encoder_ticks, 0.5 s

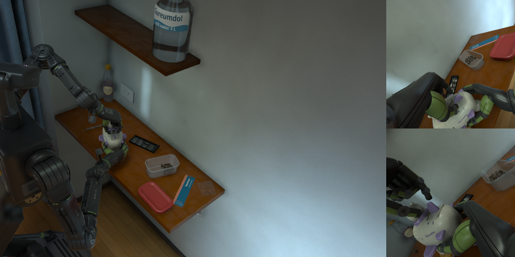R joints 5 21 -42 116 -31 -30 135, 460 17 80, 46 88 -11, 89 -46 -3, 73, tips 16 3 125, 21 92 126, 4 90 125, -12 85 121, -28 104 102. L joints 113 26 -109 119 61 -61 75, 449 2 176, 10 4 -99, -87 48 -7, 15, tips 15 -26 124, 15 -68 125, 6 -43 74, -10 -40 66, -21 -39 59. Torso joints 399. Base. Camera -286 -1063 1271, 61 49 -62, 71 -69 14
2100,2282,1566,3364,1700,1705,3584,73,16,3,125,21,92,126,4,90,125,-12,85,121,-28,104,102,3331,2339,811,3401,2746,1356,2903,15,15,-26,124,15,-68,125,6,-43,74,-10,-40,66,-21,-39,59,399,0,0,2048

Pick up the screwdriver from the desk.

2101,2282,1566,3364,1703,1704,3585,58,21,57,112,20,55,121,5,70,123,-12,85,121,-28,105,101,3373,2345,827,3390,2816,1359,2867,14,15,-26,124,15,-68,126,6,-43,74,-10,-40,66,-21,-39,59,398,0,0,2048
